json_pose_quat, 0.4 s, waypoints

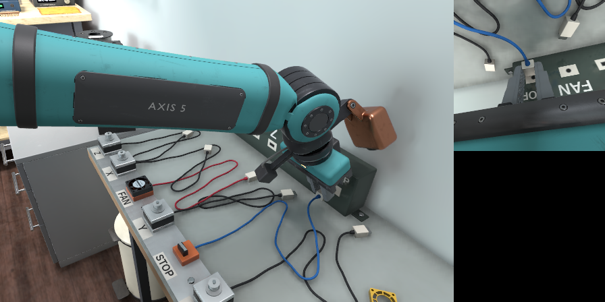R 665 -350 60, 44 -17 -88, 36 93 0, 17. Camera 172 -453 439, 70 46 -55, 57 -82 5
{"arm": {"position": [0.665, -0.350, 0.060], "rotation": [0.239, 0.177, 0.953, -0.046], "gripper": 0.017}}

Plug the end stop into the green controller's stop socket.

{"arm": {"position": [0.671, -0.352, 0.060], "rotation": [0.243, 0.178, 0.953, -0.045], "gripper": 0.000}}
